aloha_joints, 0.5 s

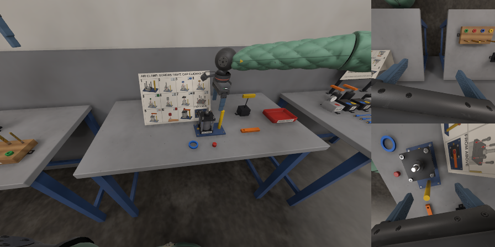R joints 113 37 -108 109 -75 80 -36, 724 -97 168, 0 -1 -100, 97 23 0, 95. L joints 12 121 2 100 123 -98 10, 546 656 447, 0 0 -100, 0 100 0, 110. Torso joints 579. Base. Camera 144 12 507, 76 8 -65, 10 -99 0
[0.216, 2.108, 0.032, 1.752, 2.141, -1.714, 0.174, 1.00, 1.969, 0.648, -1.892, 1.898, -1.304, 1.405, -0.622, 0.87, 0.579, 0.000, 0.000, 0.000]

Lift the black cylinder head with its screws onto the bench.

[0.215, 2.110, 0.034, 1.753, 2.142, -1.713, 0.176, 1.00, 1.925, 0.583, -1.910, 1.965, -1.353, 1.334, -0.494, 0.87, 0.579, 0.000, 0.000, 0.000]
